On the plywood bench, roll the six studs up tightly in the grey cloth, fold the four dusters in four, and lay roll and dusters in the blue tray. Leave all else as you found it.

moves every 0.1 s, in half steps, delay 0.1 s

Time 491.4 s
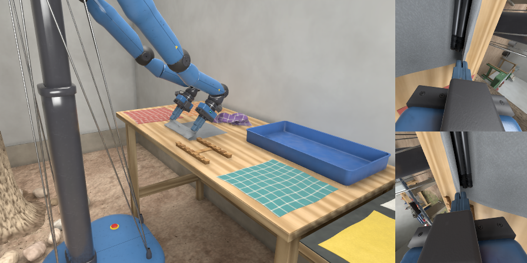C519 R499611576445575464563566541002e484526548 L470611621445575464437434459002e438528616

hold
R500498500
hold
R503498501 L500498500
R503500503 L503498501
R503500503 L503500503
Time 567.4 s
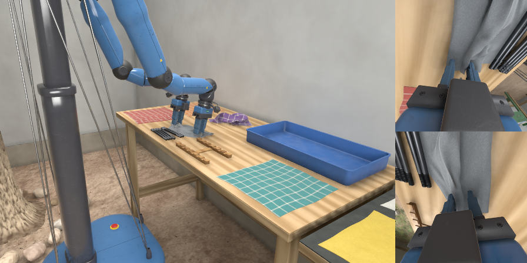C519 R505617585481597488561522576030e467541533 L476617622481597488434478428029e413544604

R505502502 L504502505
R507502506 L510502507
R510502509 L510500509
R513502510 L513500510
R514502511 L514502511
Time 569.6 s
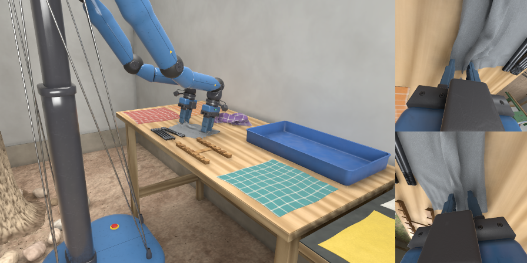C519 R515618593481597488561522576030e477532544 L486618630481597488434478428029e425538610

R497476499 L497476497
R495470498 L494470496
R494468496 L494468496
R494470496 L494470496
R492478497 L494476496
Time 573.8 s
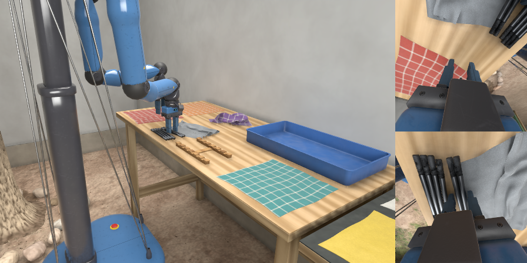C519 R473618592500600500573500568030e446548517 L455605630500600501440500420032e383549594

hold
hold
R500500500500500500495
hold
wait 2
R500500500500500500475
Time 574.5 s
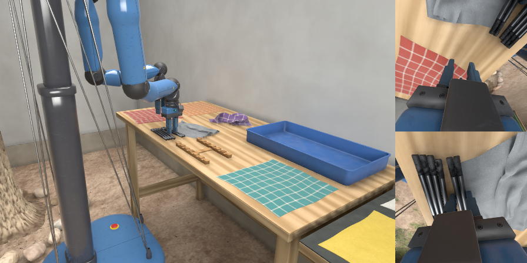C519 R473619592500600500573500568025e446548517 L455605630500600501440500420032e383549594

hold
hold
hold
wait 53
R500490500
R500482500
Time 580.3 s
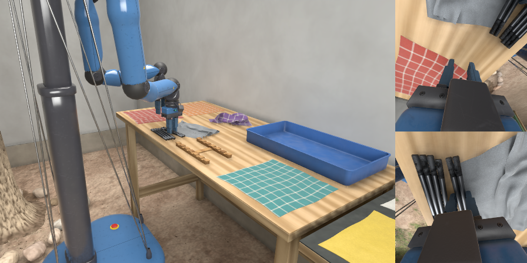C519 R473619591500600500573500568023e446548517 L455605630500600501440500420032e383549594

R501474502
R501470502
R503468503
R503470503
R503476503
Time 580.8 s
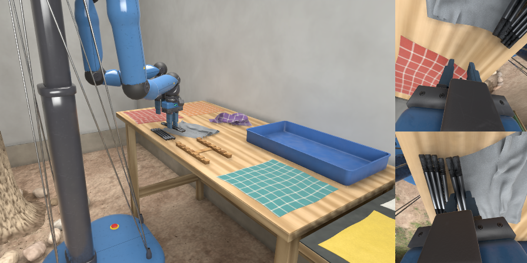C519 R473611592500600500573500568023e446548517 L455604630500600501440500420032e383549594

R505482502
R508490499500502500500
R513496494
R525498487
R535498480500502500500
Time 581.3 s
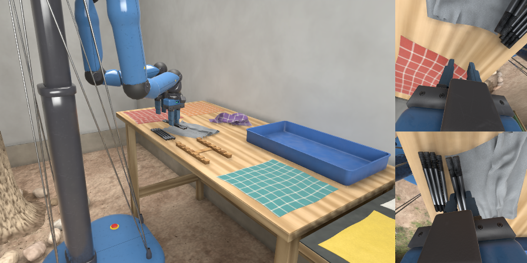C519 R476609591500600500574500568023e447548517 L455605630500600500440500420032e383549594

R542498475500504500500
R550498469500504500500
R556498464500504500500
R562498462499506498500
R567498458499506498500
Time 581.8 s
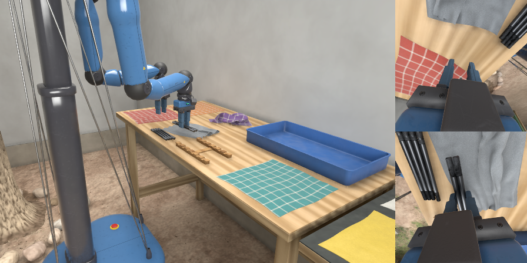C519 R490609583499600500576501565023e448548515 L455605630500600500440500420032e383549594

R569498454499506498500
R571498453500506500500
R572498455500506500500
R571498453499506498500
R571498453499506498500
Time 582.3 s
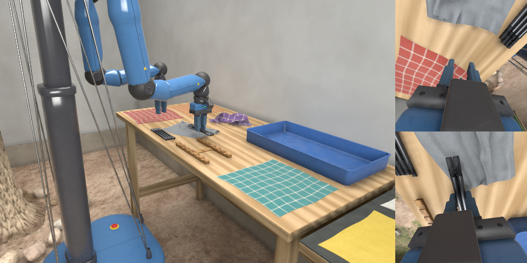C519 R507609572499600500579501561023e452548515 L455605630500600501440500420032e383549594

R568498455499506498500
R565496459499506498500
R559498461500506500500
R555496465500504500500
R545496469499504498500
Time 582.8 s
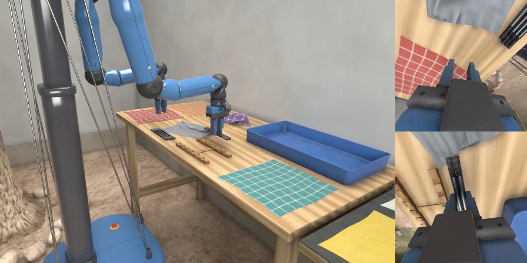C519 R527609559499600500583500556023e460547516 L455605630500600501440500420032e383549594

R539496474
R529498481500502500500
R520498487
R512500493
R507502495
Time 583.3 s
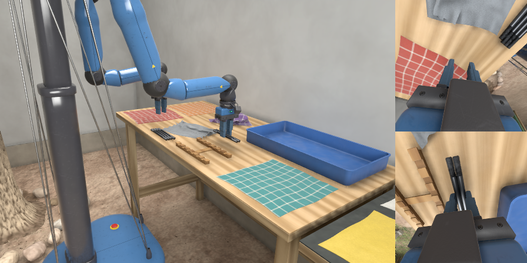C519 R536609553500600500584500554023e465545516 L455605630500600501440500420032e383549594

R505506498
R505510498
R503514497
R503518497
R504518498
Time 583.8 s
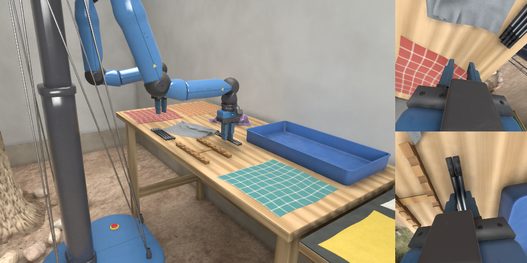C519 R537612552500600500584500554023e467545516 L455605630500600501440500420032e383549594

R504518498
R501518497
R501516497
R500512500
R500508500
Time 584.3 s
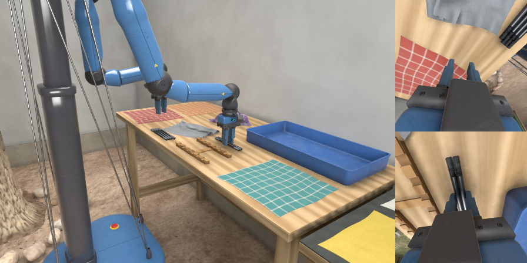C519 R538618552500600500584500554023e468545517 L455605630500600501440500420032e383549594

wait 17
R500498500500500500510
R500498500500500500505
hold
hold
hold
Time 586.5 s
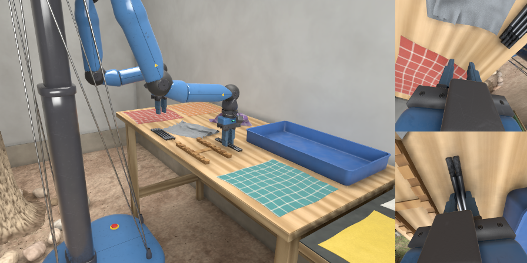C519 R538619552500600500584500555024e468544517 L455605630500600501440500420032e383549594

hold
hold
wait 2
R498492501
R497482499
R499472498
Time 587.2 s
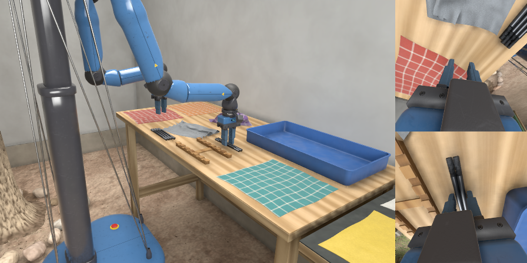C519 R538617552500600500584500555028e468545517 L455605630500600501440500420032e383549594

R500466500
R500468500
R500476500
R496486502
R492496506500498500500
